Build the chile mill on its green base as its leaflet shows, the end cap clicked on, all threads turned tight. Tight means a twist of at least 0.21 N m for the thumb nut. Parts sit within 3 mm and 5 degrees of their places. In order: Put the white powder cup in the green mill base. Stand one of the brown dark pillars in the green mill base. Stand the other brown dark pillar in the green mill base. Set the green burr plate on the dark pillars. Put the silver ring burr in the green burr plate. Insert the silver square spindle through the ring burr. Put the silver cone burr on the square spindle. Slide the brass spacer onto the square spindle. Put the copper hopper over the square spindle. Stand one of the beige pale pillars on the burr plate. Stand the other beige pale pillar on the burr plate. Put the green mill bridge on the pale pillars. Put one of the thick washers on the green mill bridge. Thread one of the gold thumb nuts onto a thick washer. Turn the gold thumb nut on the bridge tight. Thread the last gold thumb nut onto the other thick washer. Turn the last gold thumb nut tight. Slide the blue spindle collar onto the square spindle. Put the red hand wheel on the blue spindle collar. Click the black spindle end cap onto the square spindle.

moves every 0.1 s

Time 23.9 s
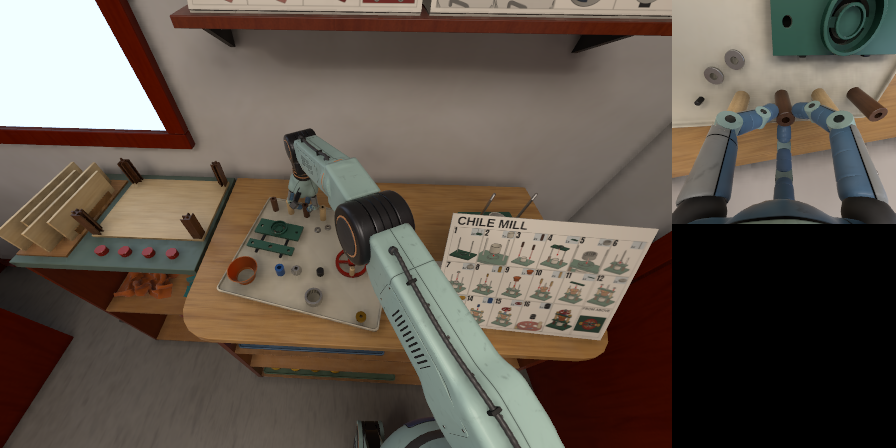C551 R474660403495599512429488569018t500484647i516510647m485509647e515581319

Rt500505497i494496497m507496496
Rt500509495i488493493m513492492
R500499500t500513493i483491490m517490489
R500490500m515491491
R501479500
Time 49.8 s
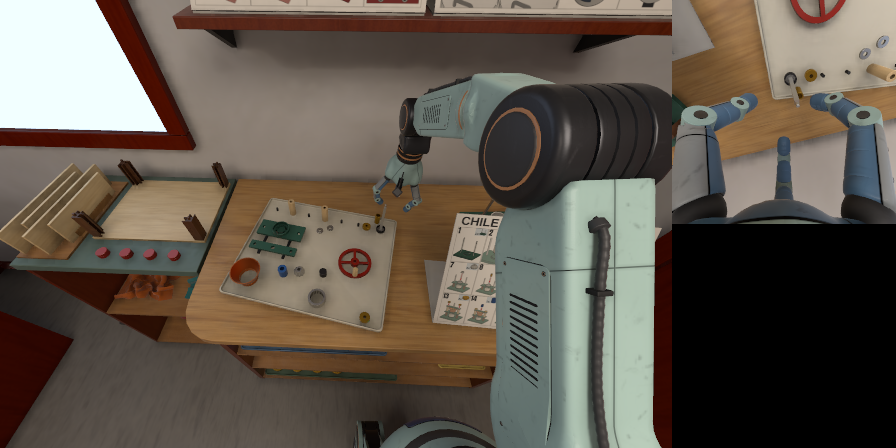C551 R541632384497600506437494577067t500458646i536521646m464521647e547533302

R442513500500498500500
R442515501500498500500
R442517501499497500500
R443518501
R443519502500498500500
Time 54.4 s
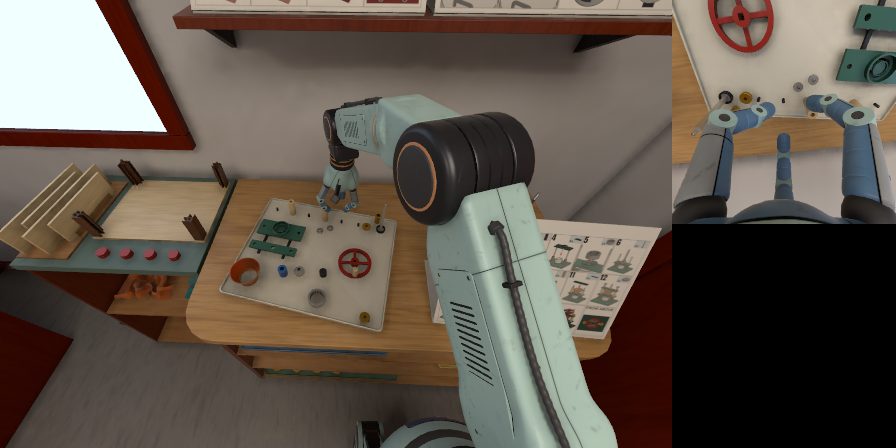C551 R505637384498600502423497564045t500480646i532518647m469517647e532541306

R554477499499498500500t500504500
R554479499499498500500t500504500
R555481500500498499500t500504500
R556482500500498499500t500504500
R557484501500497499500t500504500
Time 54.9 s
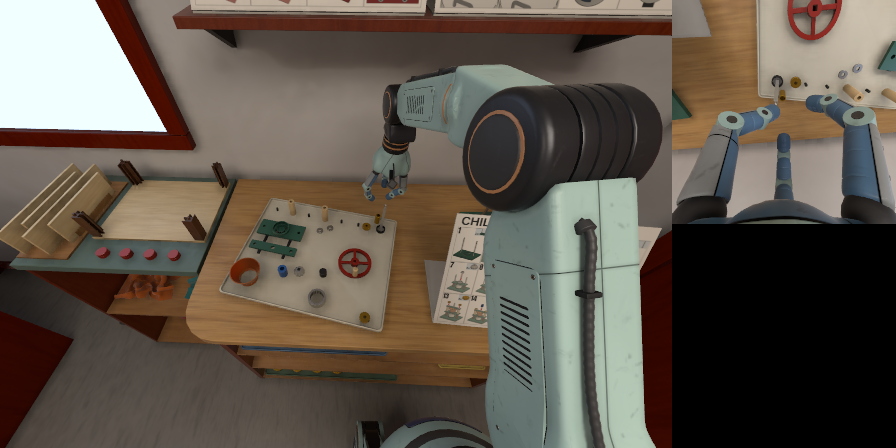C551 R536626384498600502421497561041t500487646i532518647m469517647e546532301

R557486502t500504500
R557489502500498500500t500504500
R557490502500497500500t500505500
R557492502499497499500t500505500
R558494503500498499500t500503500i499500500m501500500
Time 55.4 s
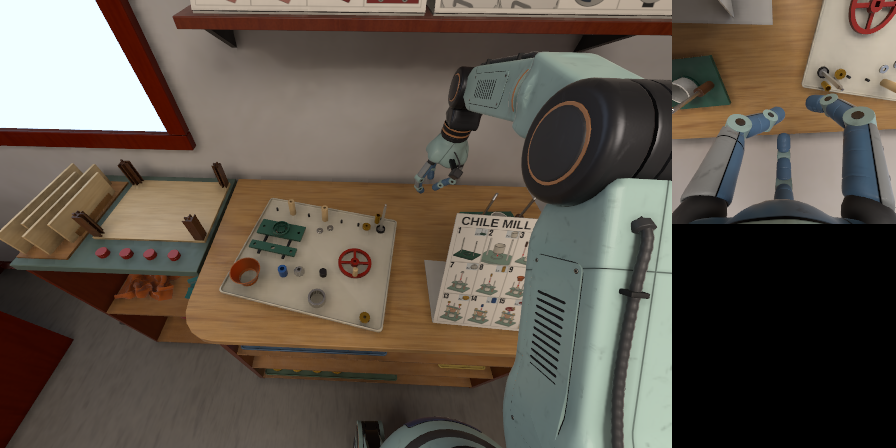C551 R567619385498600502418497557036t500493647i532518647m469517647e559532300

R558497503500498499500t500505497i491495497m509495497
R558498503500498499500t500502500i496498500m505498500
R559500504500498500500i496498500m504498500
R559500505500498500500i498499501m502499501
R558500504500497499500i497498500m503498500
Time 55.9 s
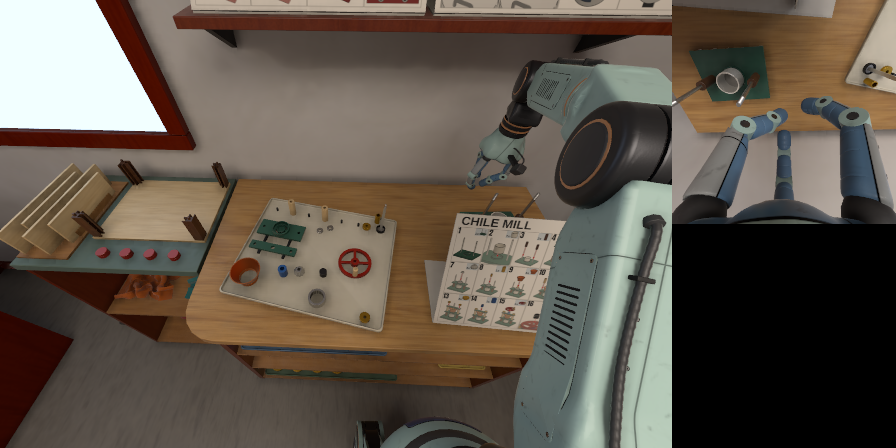C551 R596618387497600502416497554027t500496646i527515646m475515646e574540304

R556500504i496498500m504498500
R554500504501498499500i496498500m504498500
R548501503500498500500m504498500
R537502502500498500500i496498500m504498500
R523502502i496498500m504498500
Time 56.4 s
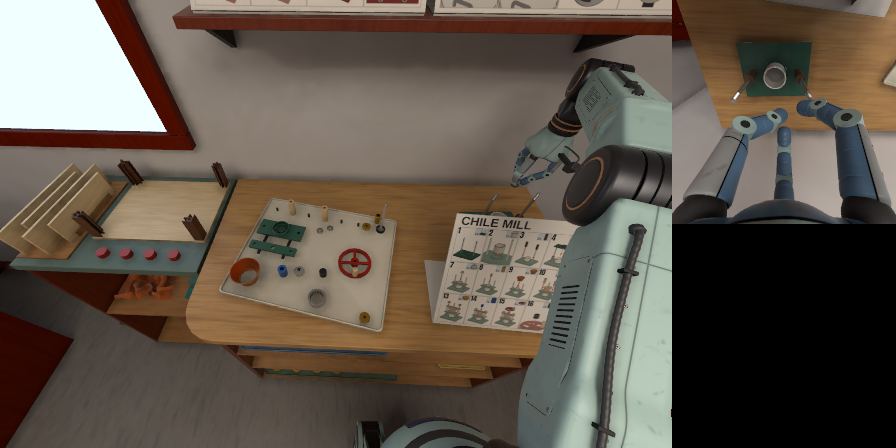C551 R626619388497600502413497550018t500496647i521512646m480512646e589555309

R511501501m504498500
Ri496498500m504497500
Ri496498500m504497500
Ri496498500m504497500
Ri496498500m504498500
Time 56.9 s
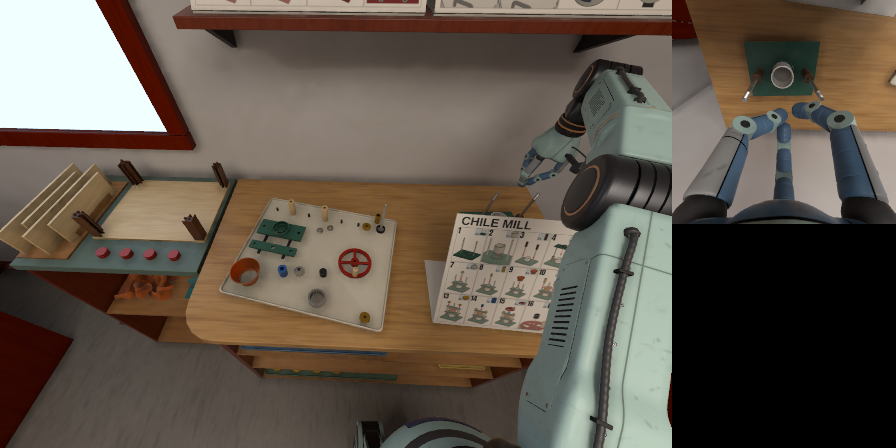C551 R629619389498600502413497550009t500496647i516510646m486508647e591558310

Ri496498500m504498500
R495498500t500481500i505502500m493504500
R487496500t500473500i516509500m482510500
R473498500500501500500t500470500i523513500m476514500
R458504500500502500500t500477500i518510500
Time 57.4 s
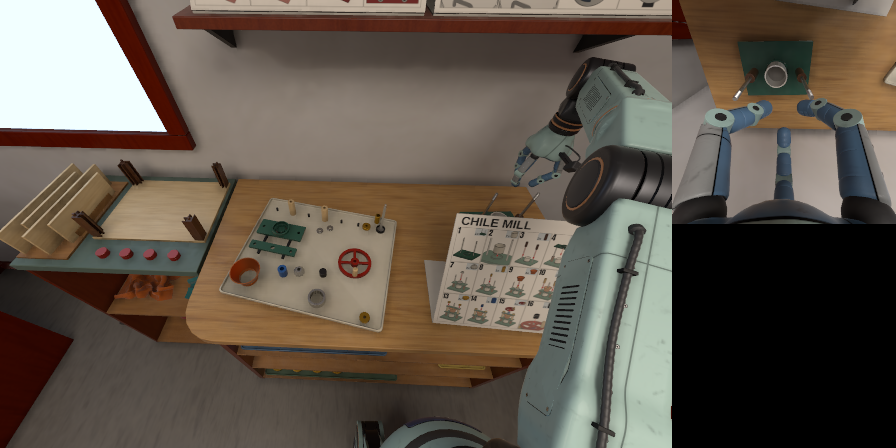C551 R623618389498600502414497550043t500471647i526515647m474515647e587553309

R447509499500502500500
R442513499500502500500
R441514499500503500500
R441515499500503500500
R441515499500502500500
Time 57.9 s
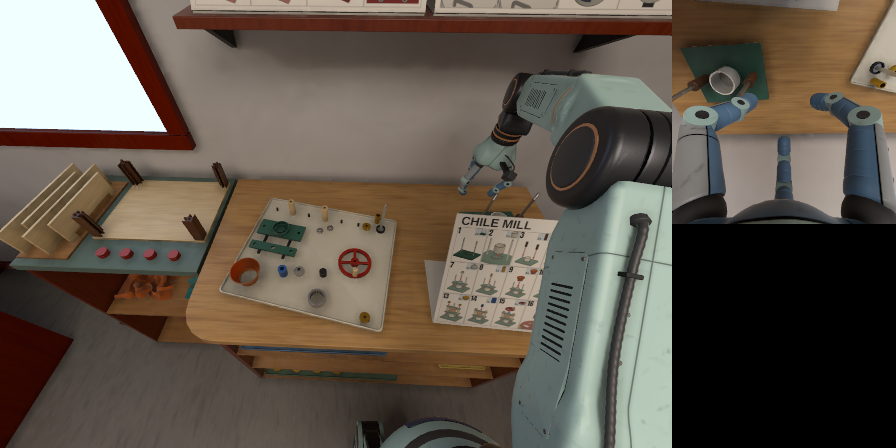C551 R592625388499600502416497554068t500458647i536521646m464521647e571540305

R441514499500502501500
R441514499500503501500
R441515499
R441515500500502501500
R441515500500503501500
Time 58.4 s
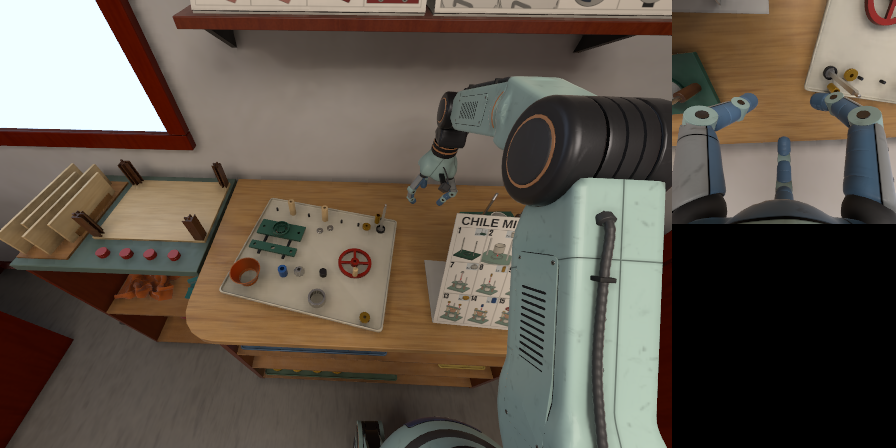C551 R560633388498600503419497558068t500458647i536521646m464521647e557537306

R441515499
R442514499500502500500
R441515499500503500500
R441515499500503501500
R441514499500502501500
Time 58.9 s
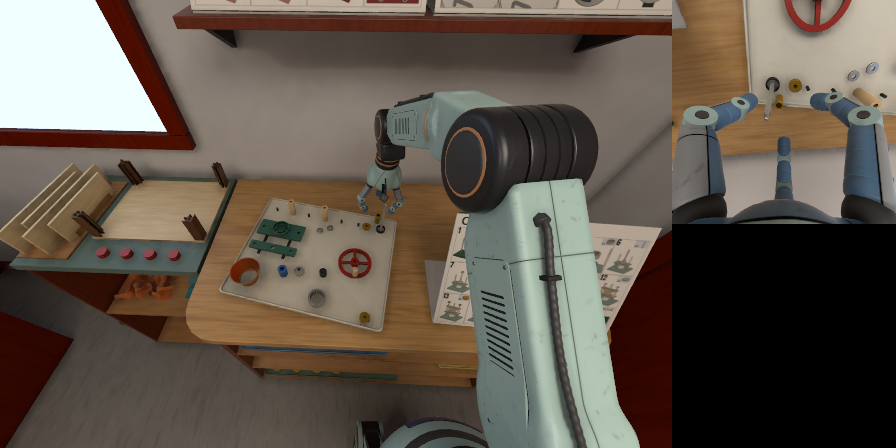C551 R531640387499600502421498562068t500458647i536521646m464521647e542541308

R441515499500502501500
R441515499500502501500
R442515499500502501500
R442515499500503500500
R441515499
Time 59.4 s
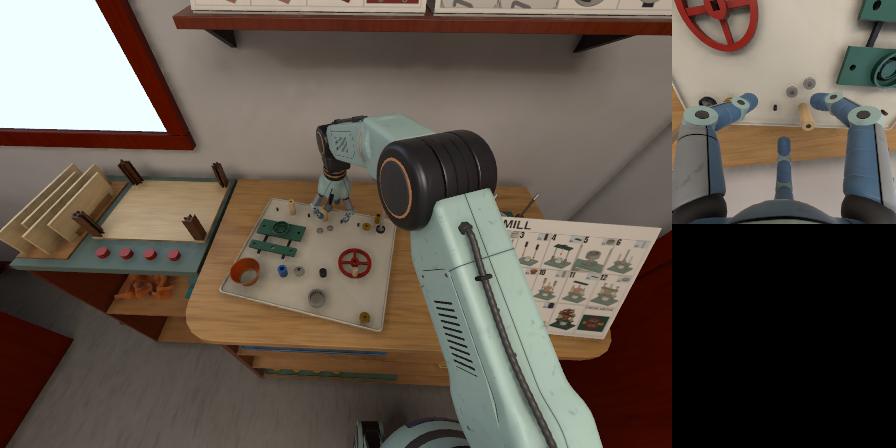C551 R495649386499600502425498566068t500458647i536521646m464521647e525551311

R441514499501502501500
R442514499501503501500
R444514499
R447514499500502501500
R457512499500502501500
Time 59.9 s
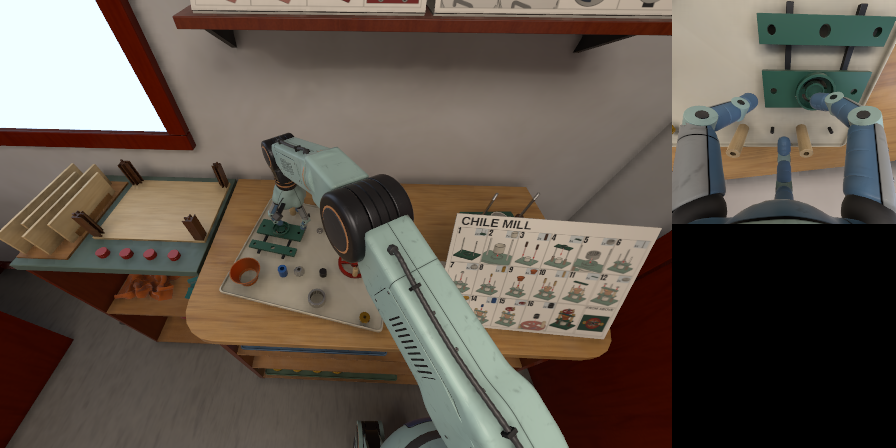C551 R464657386499600502428498569068t500458647i536521646m464521647e508571313

R470509500
R483506500
R493503500
hold
hold
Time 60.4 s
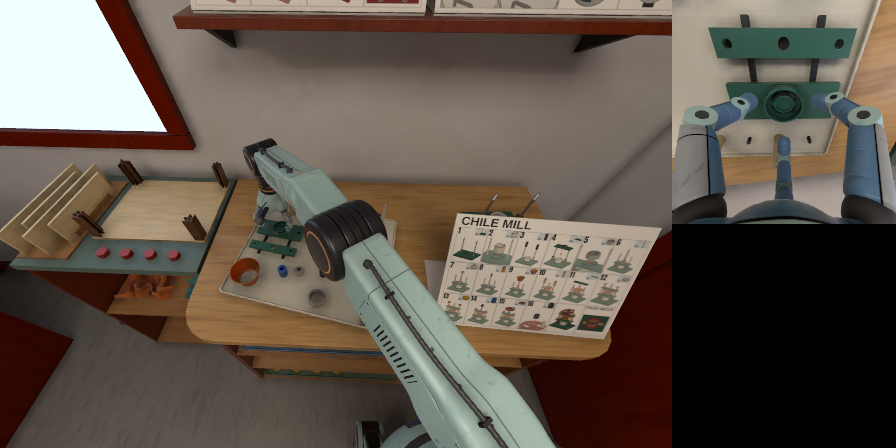C551 R455660386499600502428497570068t500458647i536521646m464521647e503581313

R500506501500501500500
R500513501
R500516501499500499500
R500513500
R500508500500500500500
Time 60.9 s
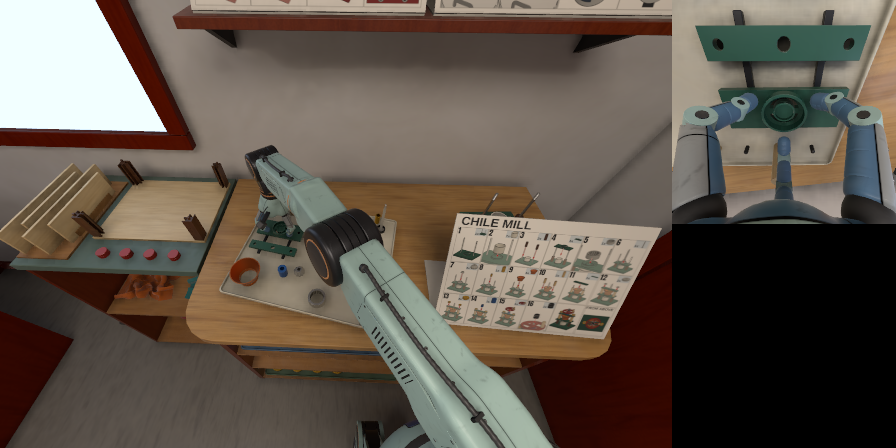C551 R455665386500600501429499570068t500458647i536521646m464521647e503587313

hold
hold
Rt500505500i496498500m504497500
hold
Rt500505500i496498500m504497500
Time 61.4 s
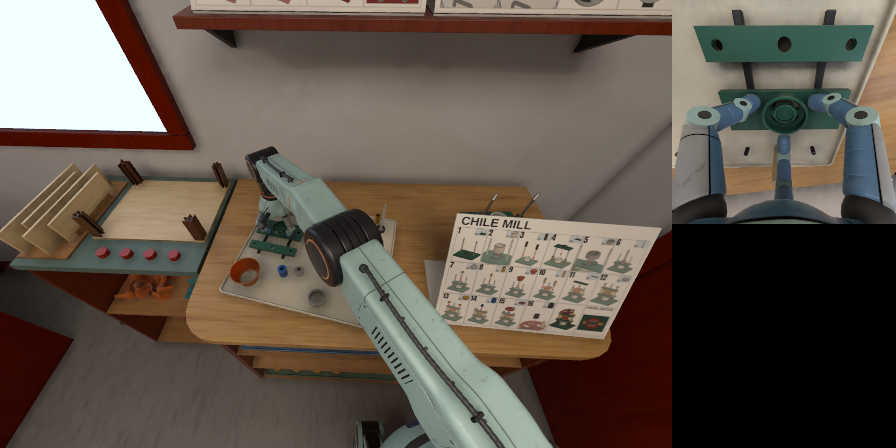C551 R455666386500600501429499570061t500461647i534519647m467519647e503587314

Rt500506500i496498500m505498500
Rt500506500i496498500m505498500
Rt500506500i496498500m505498500
Rt500506500i500499500m501500500
Rt500506500
Rt500503499i495497499m505497499
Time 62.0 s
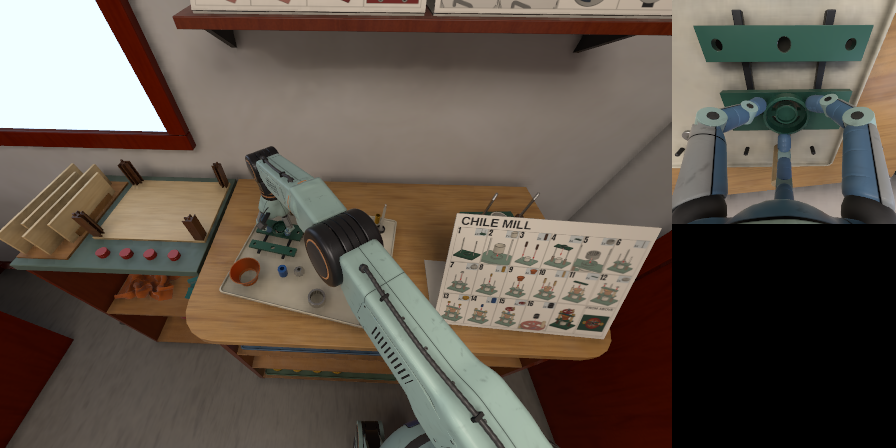C551 R455666386499600502429499570053t500469647i532518647m469518647e503587314

Rt500509497i485492496m515491495
Rt500515494i477487491m523486490
Rt500517493i475487490m524486489
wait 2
Rm524487490
hold
R499499500
R499497500
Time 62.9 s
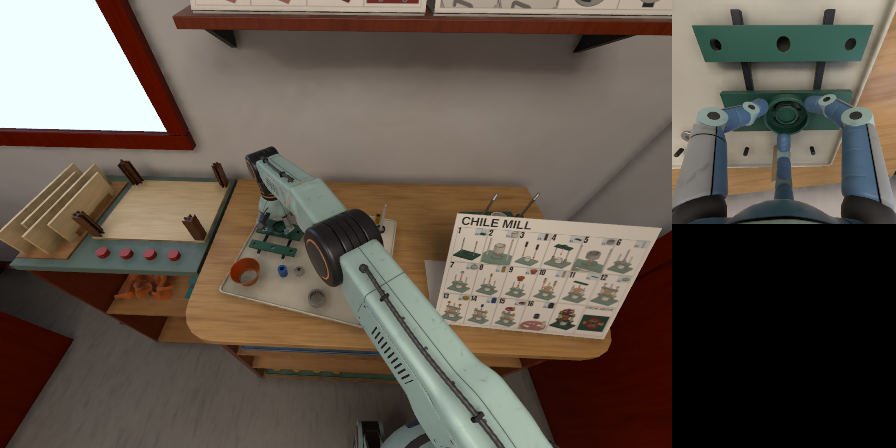C551 R455666386499600502429498570049t500471646i530517646m471516646e503587314

R500495500
R500492500t500515494i476488490m525488490
R500489500
R500488500
R500492500
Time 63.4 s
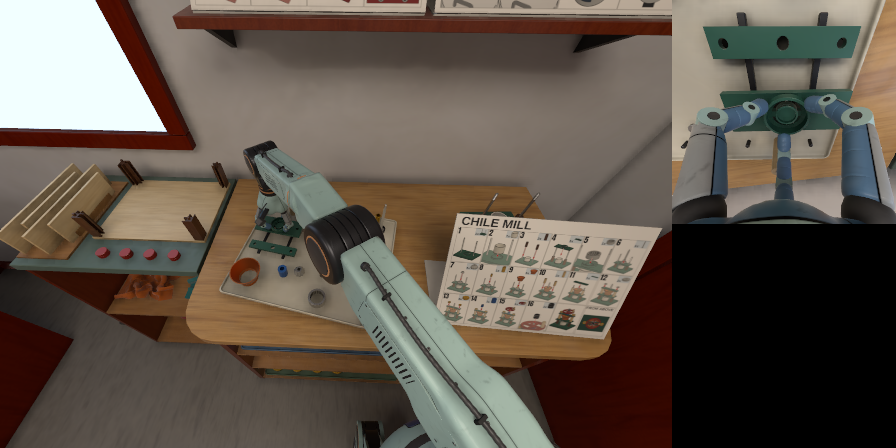C551 R455661386499600502429498570049t500471646i530517646m471517646e503584313

hold
hold
R506491499
R515482499i475489490m525488490
R530475500500499500500
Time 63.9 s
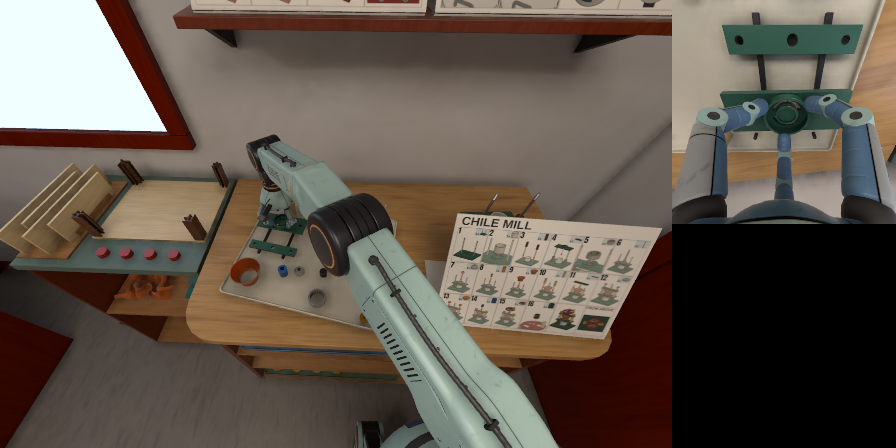C551 R459656386499600502428498570049t500471646i530517646m471517646e505578313

R544474499500498500500
R553473498500498500500
R556473497500498500500
R557473498500497500500
R557474498
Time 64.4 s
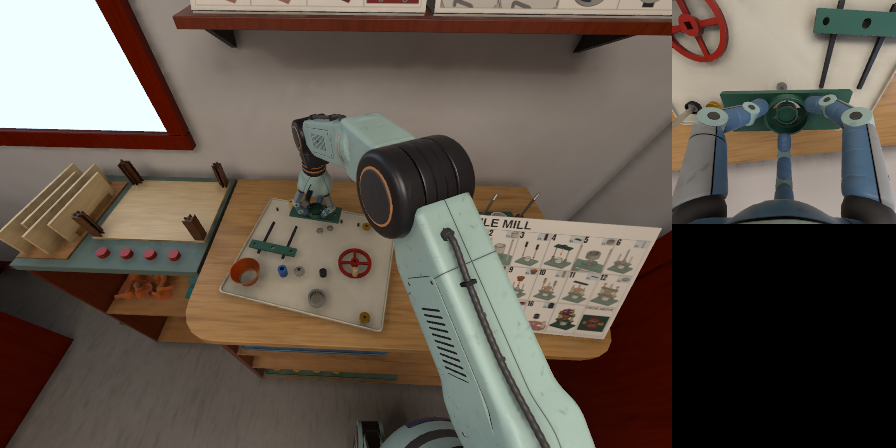C551 R488642385498600502425497566049t500471646i530518646m471517647e521551309

R557474498500498499500
R558475498500497499500
R558476498i475490490m525489490
R559477499499498500500
R559479499499498500500
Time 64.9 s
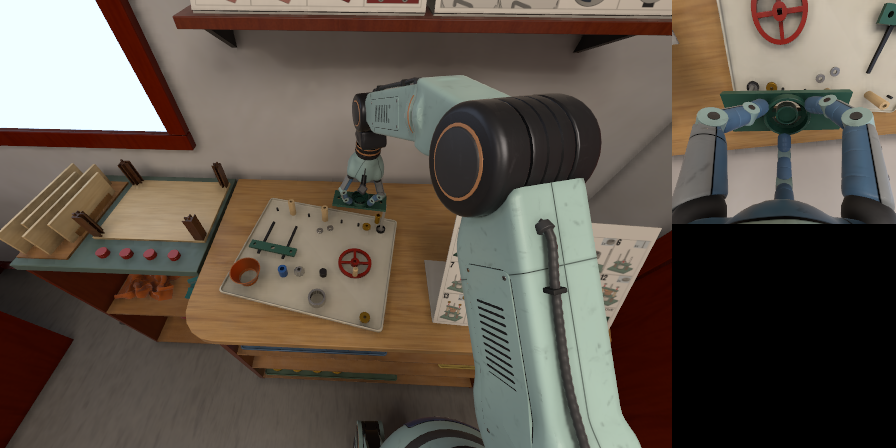C551 R520629384498600502423497563049t500471646i530518646m471517647e538536303

R559481500500498499500
R560482500500497499500
R560484500500497500500
R560487501500498500500
R561489501500498499500
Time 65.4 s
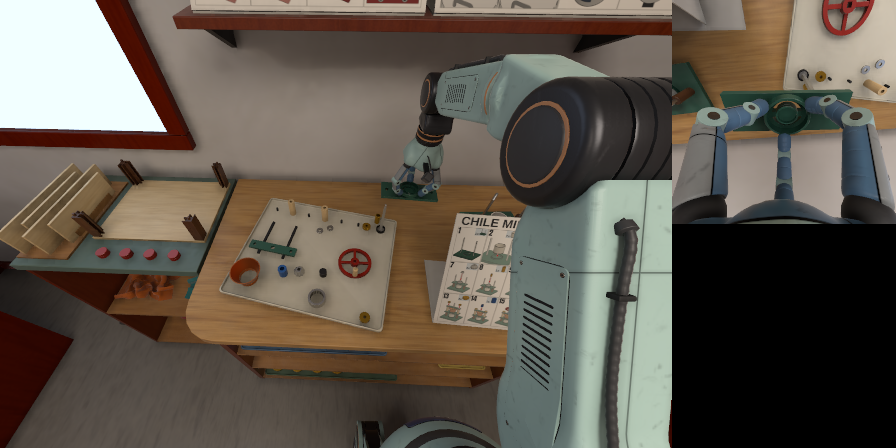C551 R553621384497600502420496560049t500471646i530518646m471517647e552531300

R561491502500498499500t500514495m526490490
R562492502500498499500
R562495503500497499500
R563497503500497500500
R562498504501498500500
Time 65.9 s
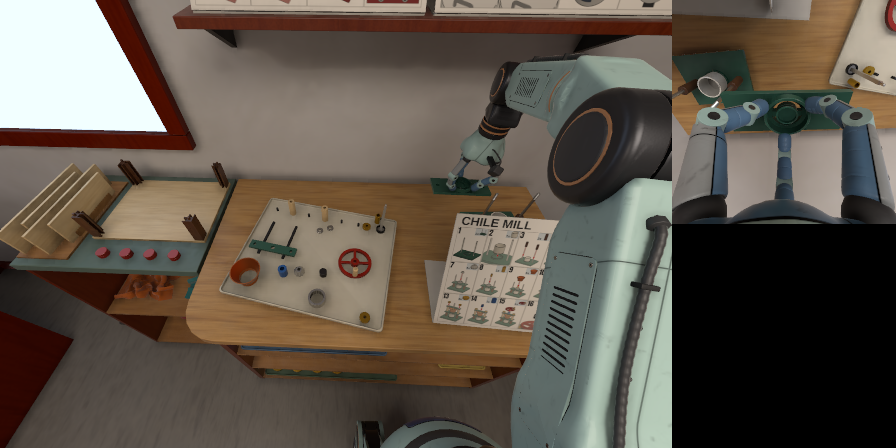C551 R588618385497600502417496556049t500472646i530518646m471518647e567534301

R561499504501498499500
R562499504500498499500
R561500504500497499500
R557500503
R553500503500498500500
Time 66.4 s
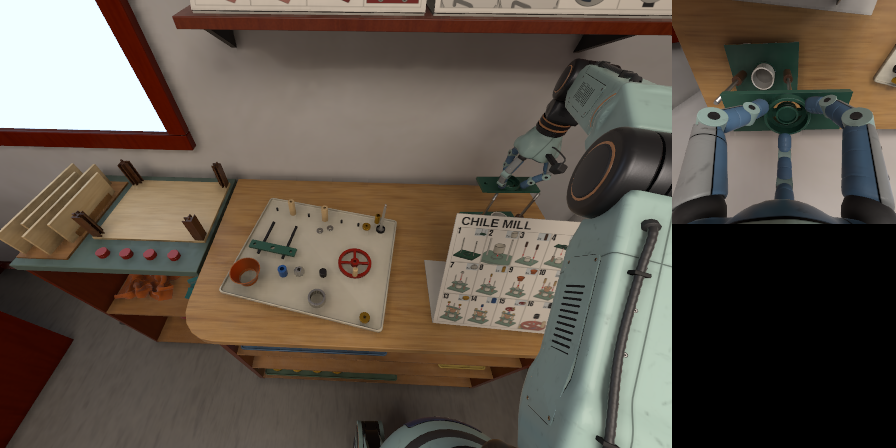C551 R620618387497600503415496552049t500472646i530518646m471518647e583547307

R540501502
R527502501501499499500
R512500501
R503499500
hold
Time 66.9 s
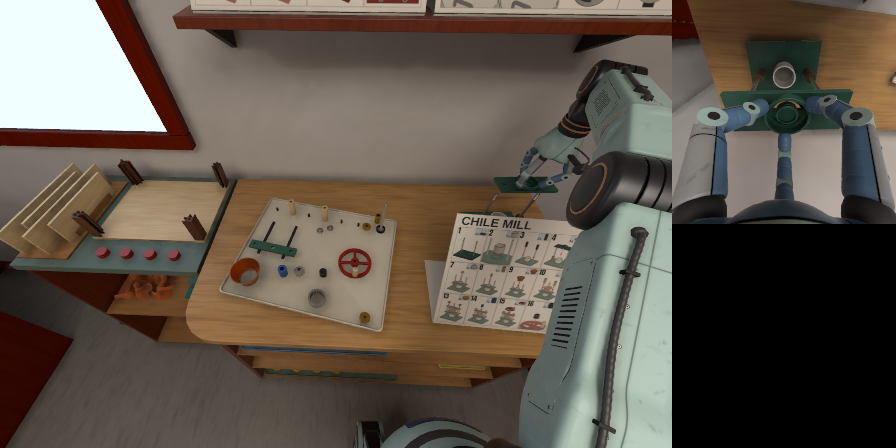C551 R630619388498600503414496551049t500472646i530518646m471518647e591556309

hold
R500504501501500500500t500513495i474490489m526490489
R500510501502500500500
R499512500
R499510499501500500500
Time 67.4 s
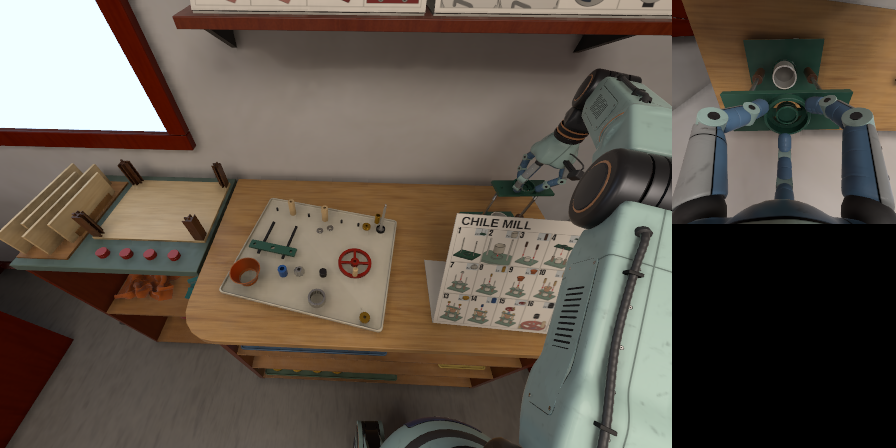C551 R630623388498600505414495551049t500471646i530518646m471518647e590555308

R500506500
hold
R500500500
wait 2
R500502499
R500504498501499501500
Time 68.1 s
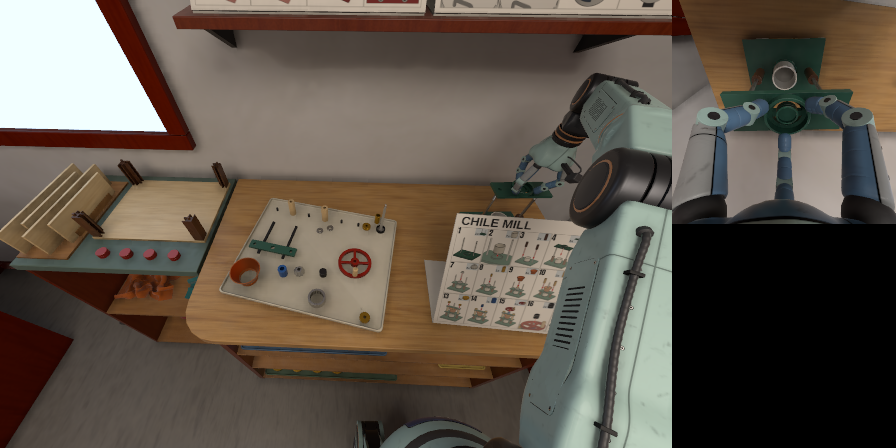C551 R630624388498600506414495551049t500471646i530518646m471518647e590555308

R500505499
R500505500
R499507500
R499509500
R500515500t500512496i474491489
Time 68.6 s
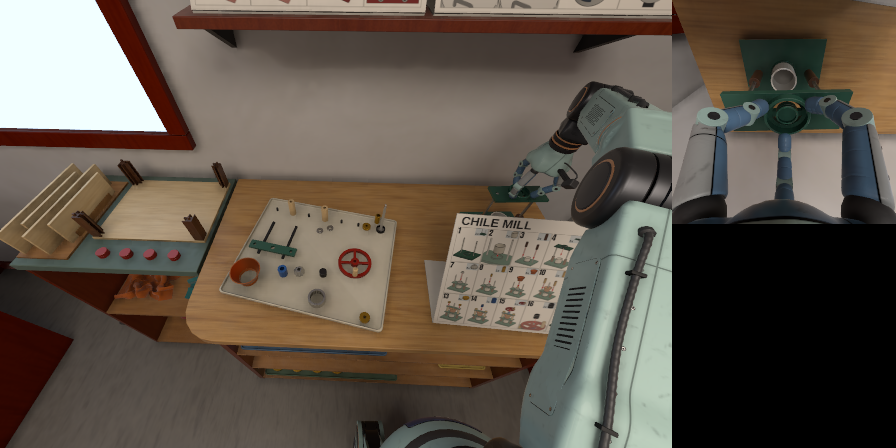C551 R630628388497600506413494550049t500471646i530518646m471518647e591555308

R500522500
R500527500
R500529500
R500530500
R500530502t500515495i479488492m506491497
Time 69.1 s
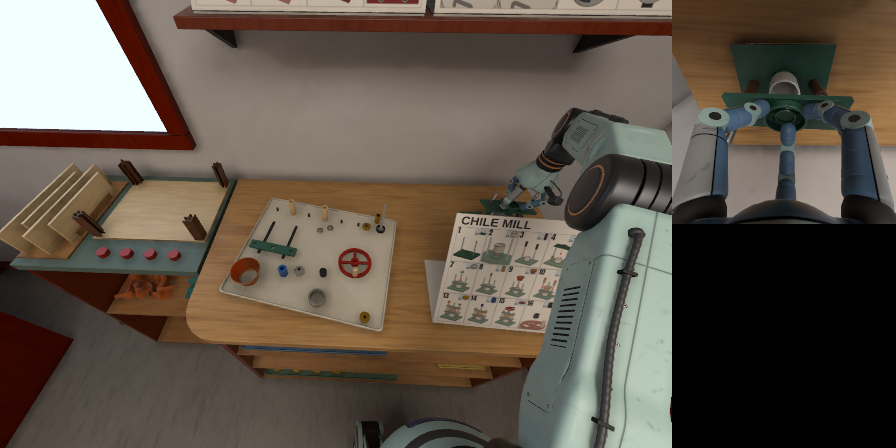C551 R630642388497600506413494550028t500473646i521520643m494509637e592558310

R500527503t500516495i482487493m500494501
R501521504
R501512504i484485493
Rt500513495i482483491
hold
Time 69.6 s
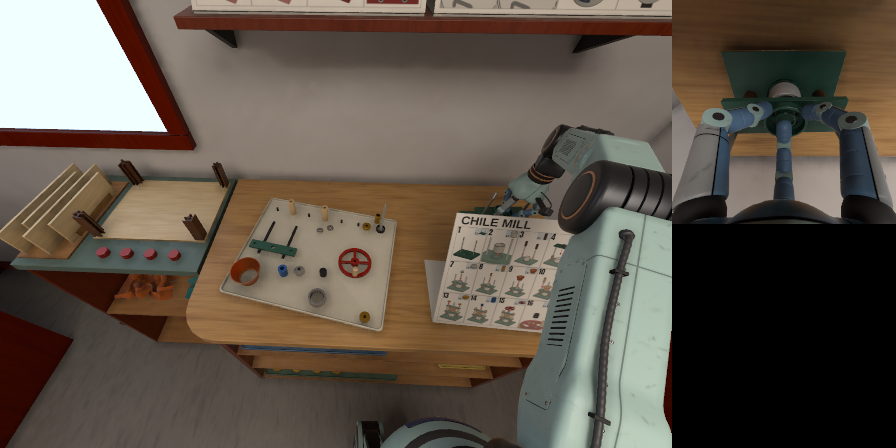C551 R630650388497600506413494550023t500476645i520519645m494503638e592561312

R500503504
Ri484484491
hold
Ri486483492
hold
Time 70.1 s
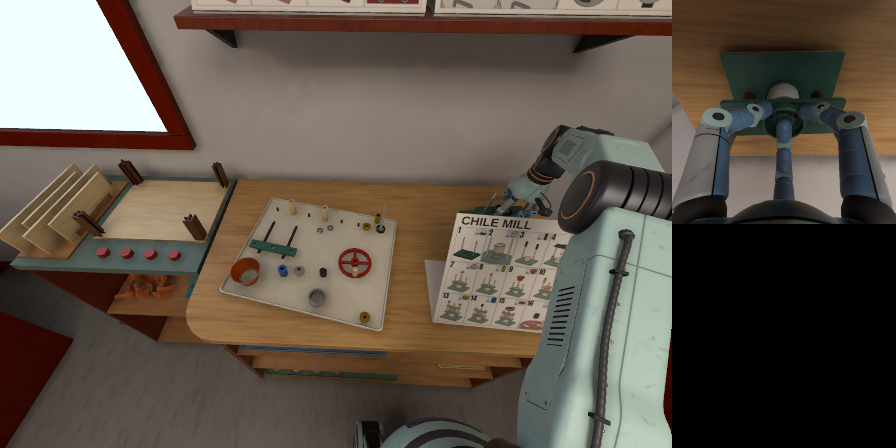C551 R630651387497600506414494550021t500476645i519517644m494503638e592561311

hold
Rt499513495i488485493
hold
hold
Rt499516494i485490493m503498499
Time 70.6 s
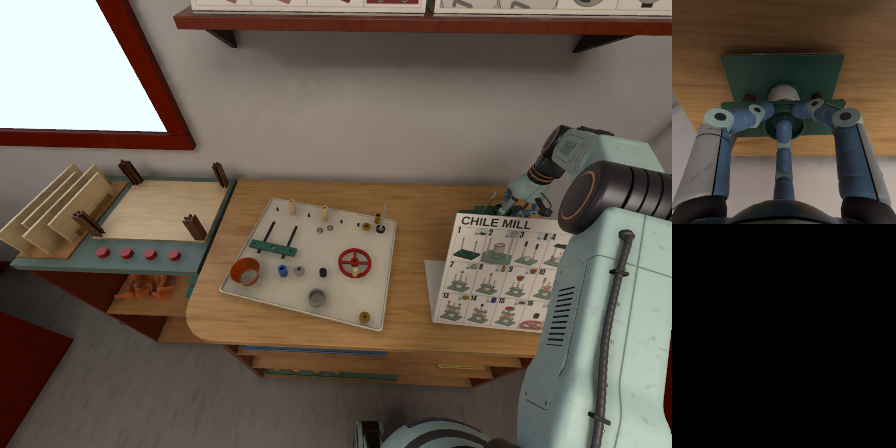C551 R630651387497600506414494550016t500478645i519509643m494503638e592561311

Rt499515495i485493494m504498499
Rt499514495
Rt499514494i485493493m503498499
Rt499515494i484492493m503498499
hold
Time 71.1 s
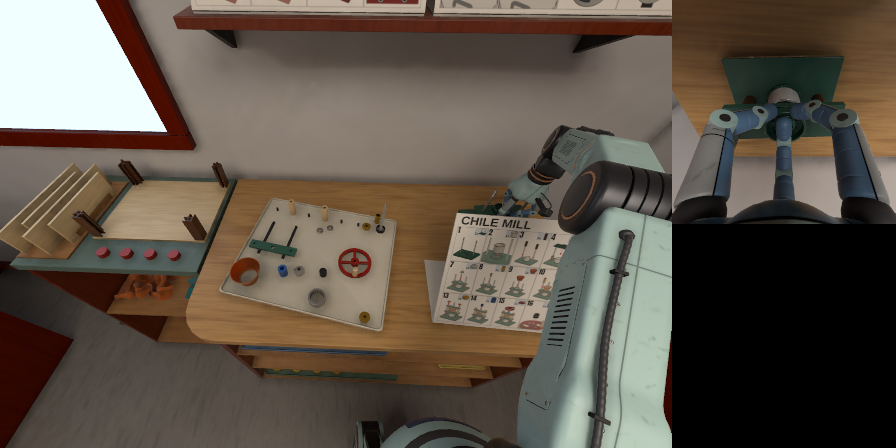C551 R630651387497600506414494550009t500482645i516508643m498501637e592561311

hold
Rt499514494i485493493m502499500
Rt499514494i485493493
hold
Rt499514493i484492492m502499499
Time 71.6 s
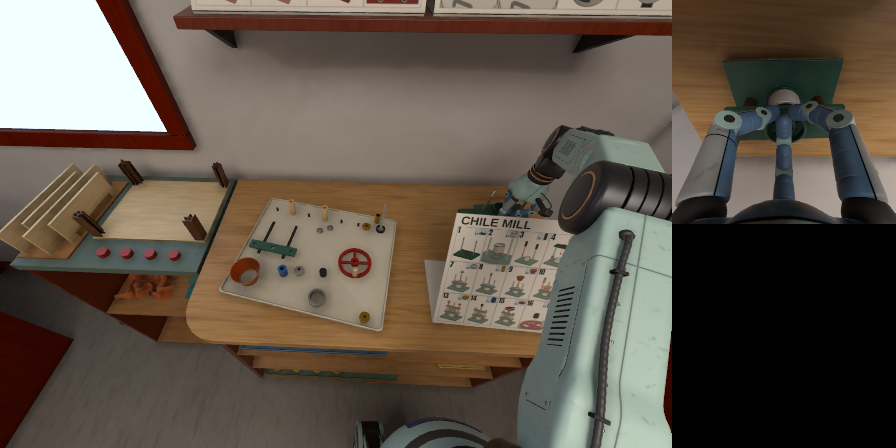C551 R630651387497600506414494550004t500486645i513506643m501499637e592561311

Rt499514493
Rt499514493m502499499
Rt499514493i486495493m503499499
Rt500514493i484494492
Rt500514493
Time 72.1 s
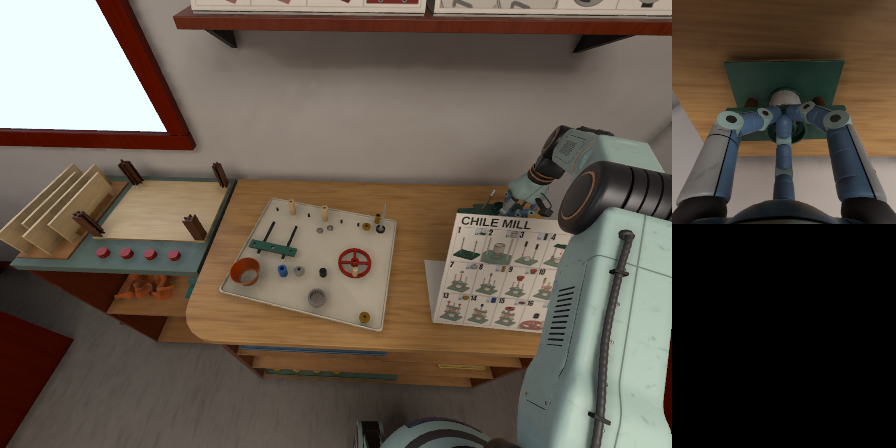C551 R630651387497600506414494550001t500488645i512504643m501499637e592561311

Rt500496502i505505503m491505509
hold
Ri505505503
Ri500502502
R500499502t500487500i509507501m469518508
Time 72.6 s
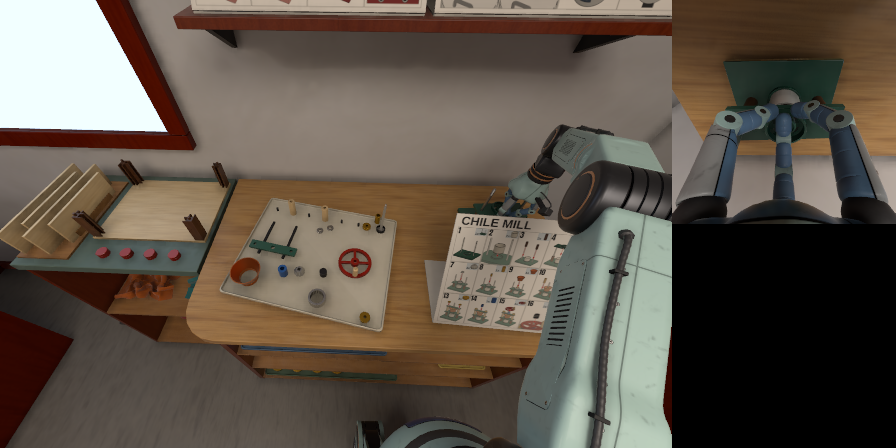C551 R630651388497600506413494550008t500484647i516509647m501499640e592561311

R500493502t500476500i519511500m454527506
R499492503499500499500t500468500i529517499m446532500
R498493504497500499500t500472500i526515500m469518499
R498498506496499499500m488507499
R499501507496499498500m500500501
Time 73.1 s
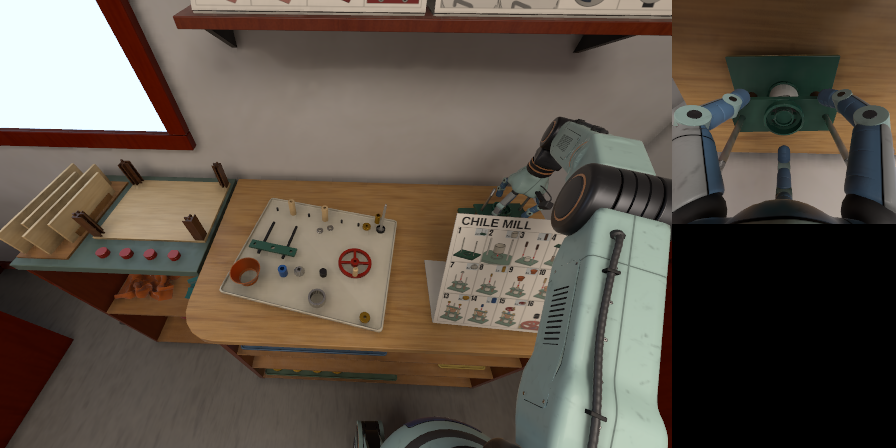C551 R629648389498600503413497549095t500447647i546527647m449530646e592564313

R499502505497499499500m503498501
Rm502499501
hold
hold
R500501500
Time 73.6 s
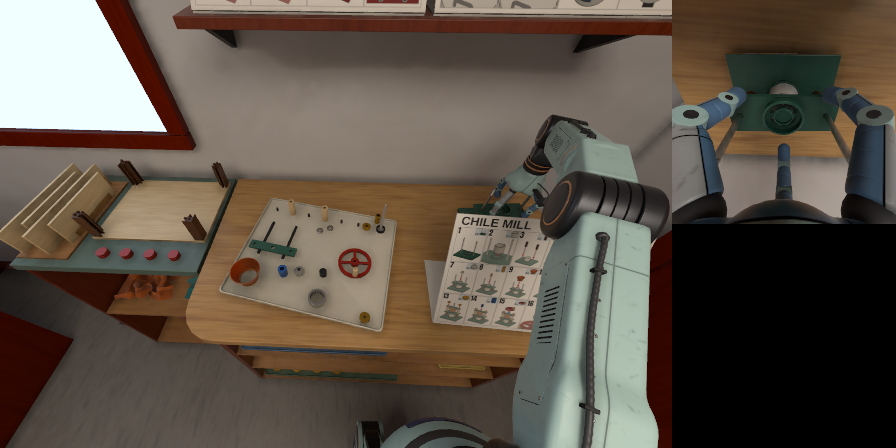C551 R629648391499600500413499549096t500444647i549528647m451528647e591568314

R500506500500501499500
R499511499499501499500
R499514499
R500513500
R500508500
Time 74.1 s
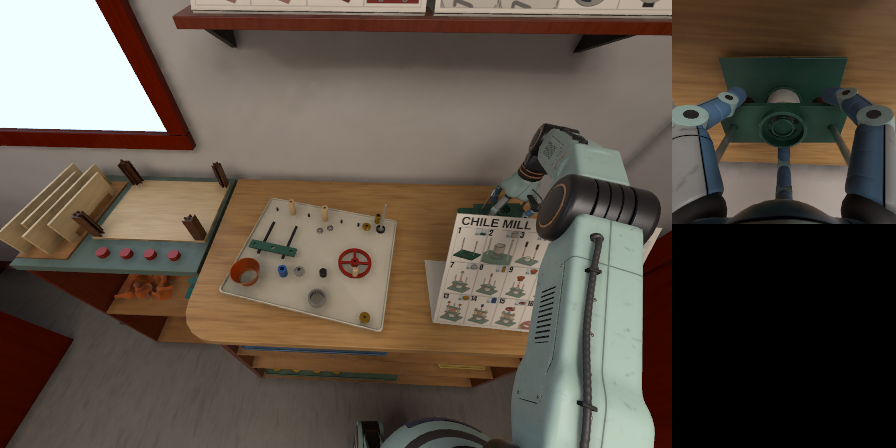C551 R629654390500600499413500549096t500444647i549528647m451528647e591570315

R500502500
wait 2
Rt500504500i496498500m504498500
Ri492495500
Ri497498500m504498500
Rt500503500i496498500m504497500
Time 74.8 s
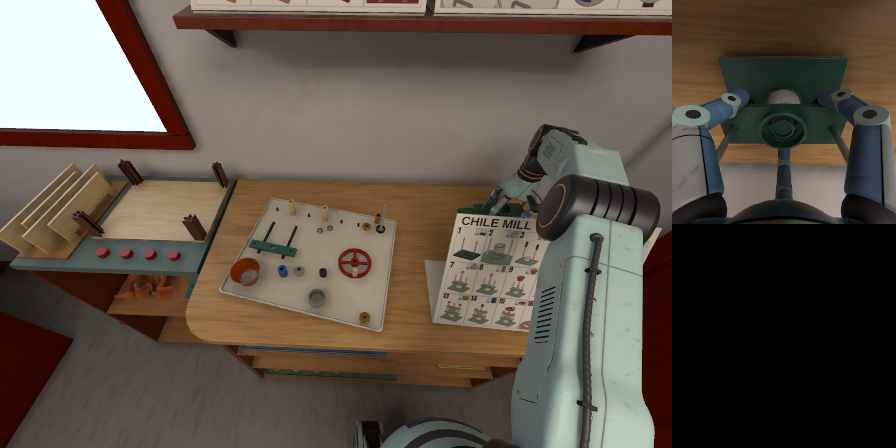C551 R629654390500600499413500549087t500448647i544525647m455526647e591570315

Ri497499500m504497500
Rt500504500m504498500
Ri497498499m504498499
Rt500510499i488493498m513493498
Rt500517497i478487495m522487495
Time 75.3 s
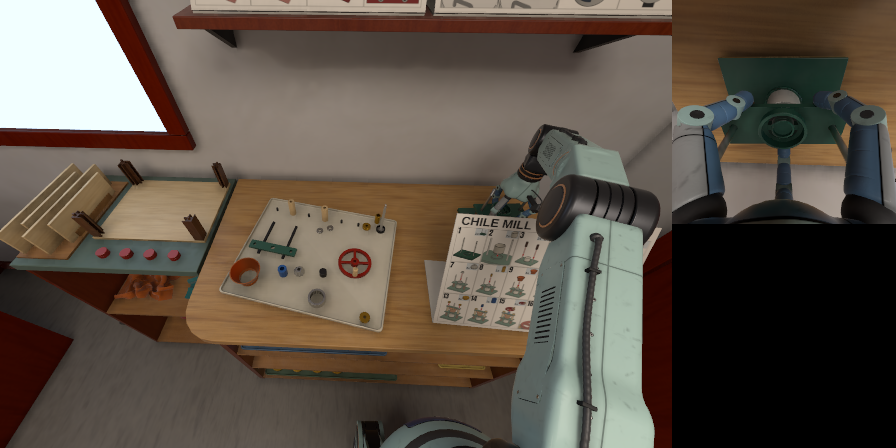C551 R629654390500600499413500549074t500454647i538520646m459523646e591570315

Rt500517497i478488495m522487495
Rt500508498i489497498m516491497
Rt500502499i498507500m511493498
R500500500t500499500i502511501m508494499
R498500496t500498500i503512501m505494499
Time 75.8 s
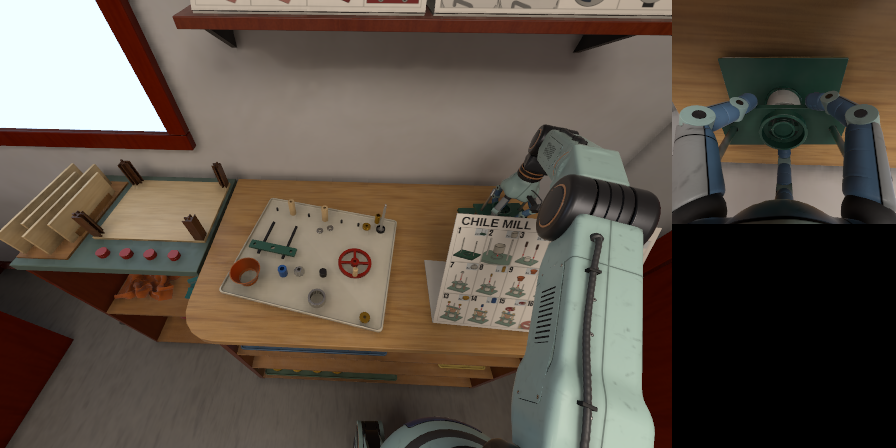C551 R629654390500600499413500549071t500457646i535517646m458524646e591570315

R497500492t500496501i503509501m503495500
R496500489t500496500i502506500m503497500
R496500487i505501500m505500500
R496500486t500499500i504500500m510499500
R495501485m515497500
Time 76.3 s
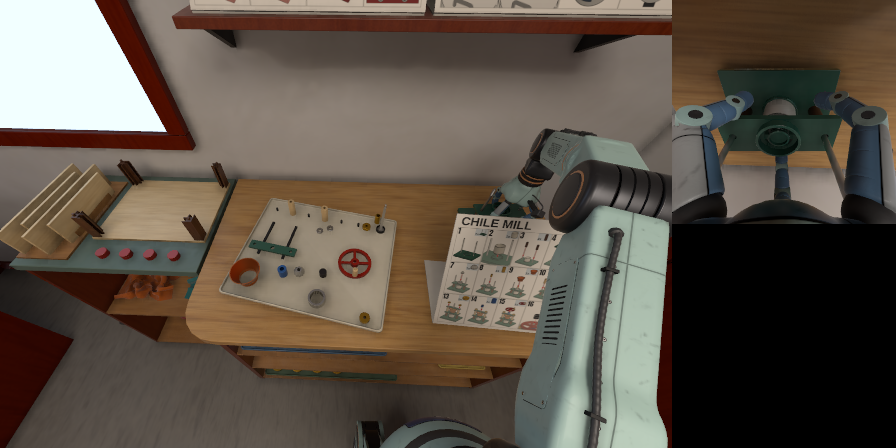C551 R627654385500600500413500550090t500453646i540524646m442529646e590562312

R494501484m521494500
R494500484m528490500
R494500483m535487500
R494500484m541484499
R496500487m546482497
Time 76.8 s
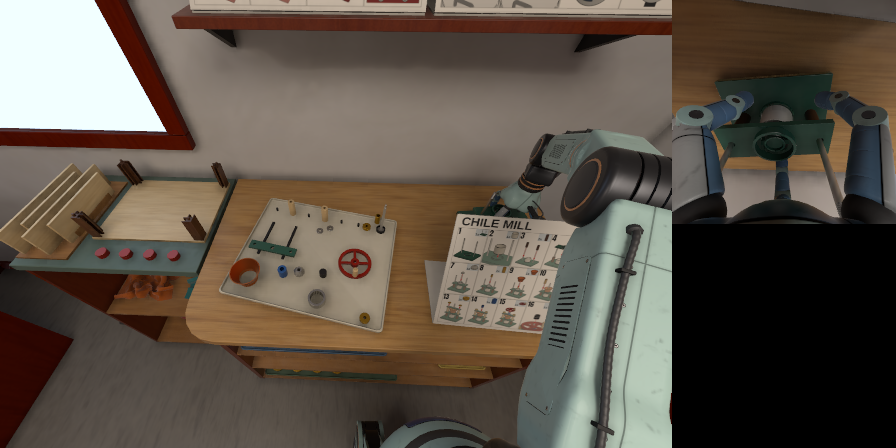C551 R625654380500600500413500550094t500453646i540524646m437533645e588555309

Rm549481495
Rm550480493
Rm548478490
Rm545477489
Rm543477488
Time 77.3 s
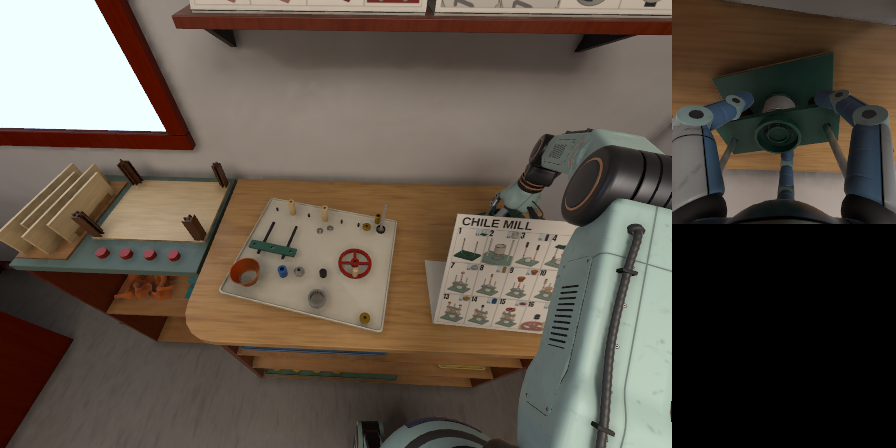C551 R624654380500600500413500550083t500453647i542523646m456531646e588555309

Rm540477488
hold
Ri496502501m537478488
Rm536478488
Ri493502501m534478488
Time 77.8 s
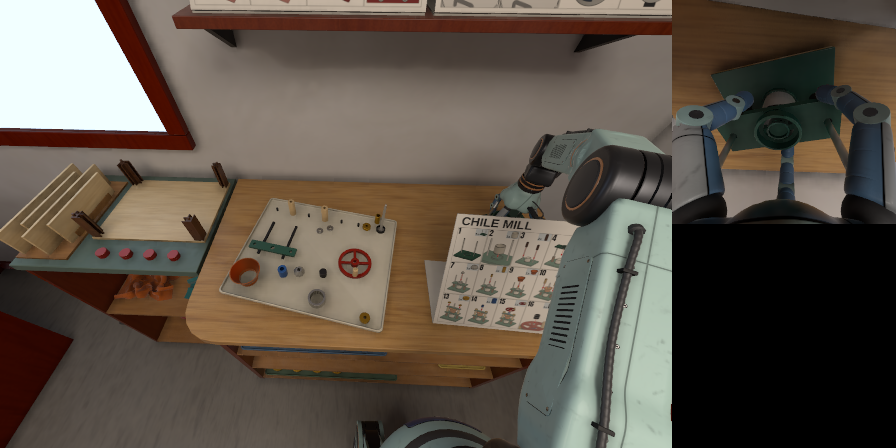C551 R624654379500600500413500549081t500453647i547521647m462528647e588554309

Rm533478488
Ri490502500m532478488
Ri489503500m530478488
Ri487504499
Ri486504499m528478488
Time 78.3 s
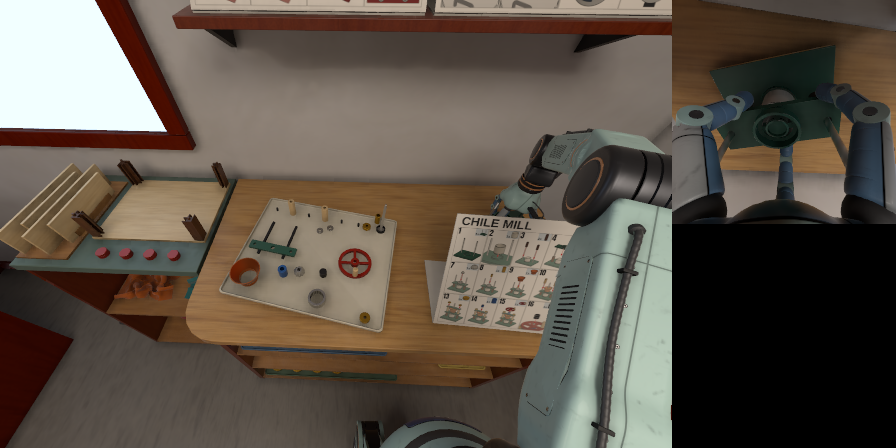C551 R624654379500600500413500549079t500453647i548519647m463525646e588554309

Ri485505499
Ri484506499m527478489
Ri483506499m526479489
Ri482507498
Ri481507498m526480489
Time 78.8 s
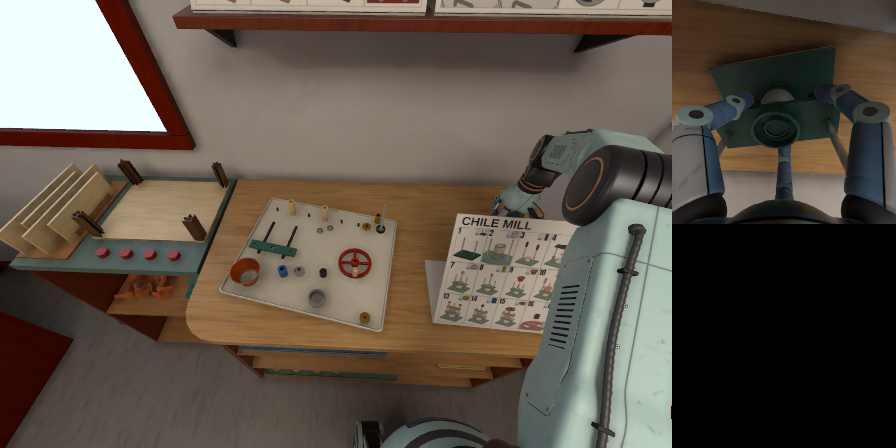C551 R624654379500600500412500548078t500453647i547519646m462522646e588554309

Ri480508498m525480490
Ri479508498m525481490
Ri479508498m525482491
Ri478509498m524482491
Ri477509497m524483491
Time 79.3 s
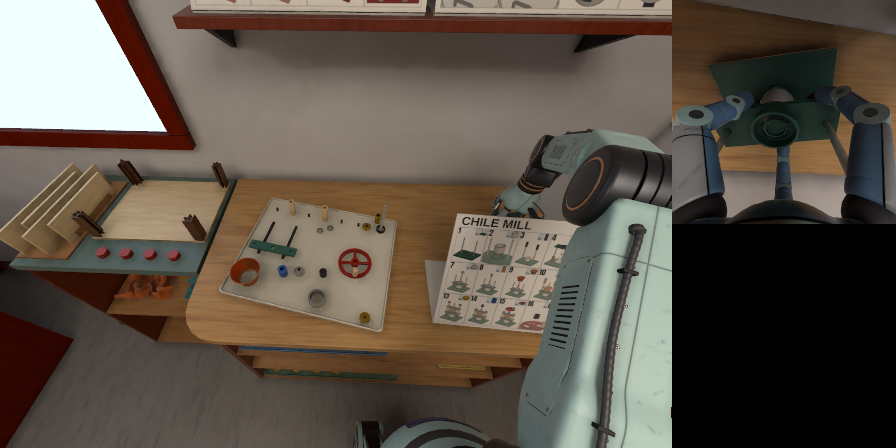C551 R624654379500600499412500548078t500453647i545521646m461521646e588554309

Ri476509497
Ri476509497m524484492
Ri475510497m524485492
Ri474510496
hold
